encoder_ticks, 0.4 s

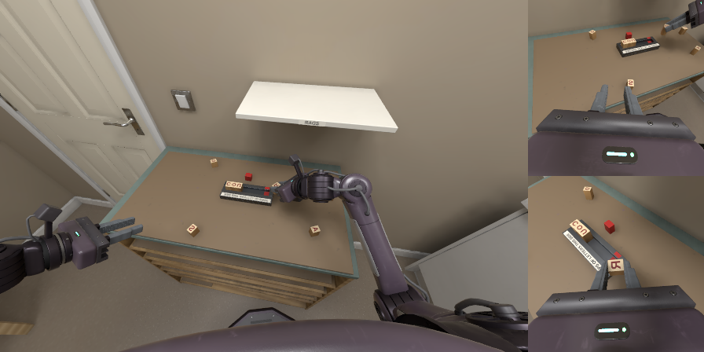R joints 11 18 -7 116 -70 -53 -121, 530 -94 983, 61 41 -68, 56 -83 0, 27. L joints 17 130 -65 136 18 19 -101, 383 319 1047, 63 -52 -58, -64 -77 0, 29. Torso joints 770. Base. Camera 133 -6 1480, 67 -6 -74, -9 -100 0
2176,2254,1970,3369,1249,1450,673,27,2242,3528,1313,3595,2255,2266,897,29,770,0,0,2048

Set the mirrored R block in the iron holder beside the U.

2339,2323,1835,3229,1234,1640,638,22,2243,3529,1312,3595,2255,2267,897,29,769,0,0,2048
